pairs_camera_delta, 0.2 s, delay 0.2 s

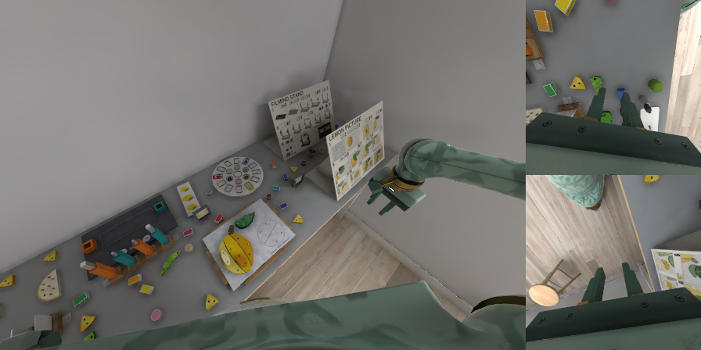R 353 96 540, 1 64 77, -49 -67 56, 32. L -453 423 390, 1 65 76, 31 72 -62, 28. Base. Head -8 50. Camera 668, 0 -64 -77

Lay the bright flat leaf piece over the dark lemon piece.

R: position x=+0 y=+0 z=+0 | L: position x=-99 y=+42 z=-24 rotation rx=-0.6 ry=-17.4 rz=-20.9 | base forward=+0 left=+0 turn_left=+0.0
